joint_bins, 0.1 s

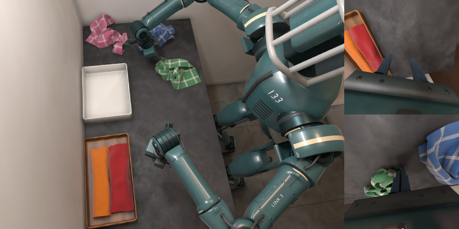R joints 76 61 -94 86 92 -93 25, 405 -383 35, -35 -1 -94, 1 -100 1, 2. L joints 90 38 -87 103 -91 93 -55, 453 143 164, 1 0 -100, -87 49 -1, 49. Torso joints 324. Camera 511 372 1063, -12 -40 -91, -99 15 6

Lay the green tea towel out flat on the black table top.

130 131 130 132 129 128 130 0 128 128 128 128 128 128 128 114 128
